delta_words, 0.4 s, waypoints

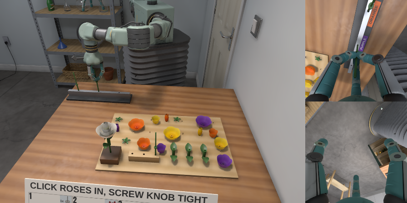R -444 329 1655, 0 100 0, 34 0 -94, 142, tips 0 -82 147, 71 41 147, -71 41 147. L -301 540 967, -2 100 -4, -64 2 77, 0, tips 0 9 146, 6 -3 146, -7 -4 146. Base. Camera 672, 0 58 81, 100 0 0

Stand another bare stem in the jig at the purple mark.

R right 0 tipaway 0 L right 1 down 19 away 1 open 1t500492496i492506495m508506495 B500500500
